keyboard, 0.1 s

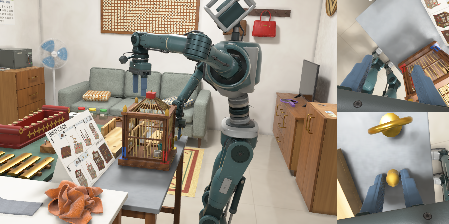R 81 668 2042, 0 100 0, 98 0 -18, 26. L -107 257 1369, 0 100 0, -50 0 87, 64. Base. Camera 689, 1 24 97, 100 -5 0

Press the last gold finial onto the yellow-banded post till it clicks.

R> x26
